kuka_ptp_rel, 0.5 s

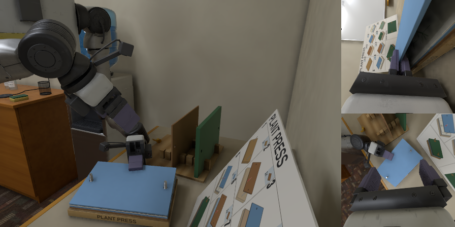R joints 62 17 -62 85 -97 73 -34, 560 45 245, -3 62 -78, 100 2 -2, 94. L joints -5 4 -8 98 71 -27 19, 503 118 54, 83 -55 -14, -9 11 -99, 3. Torso joints 412. Base. Camera 959 -150 392, -72 62 -32, 65 76 0

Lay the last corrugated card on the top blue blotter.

R: PTP_REL {A1 -0.03, A2 -0.02, A3 -0.02, A4 0.06, A5 -0.03, A6 -0.03, A7 0.07}
L: PTP_REL {A1 -0.91, A2 0.71, A3 0.36, A4 1.06, A5 0.55, A6 -0.22, A7 0.06}
L: GRIP(15.3)
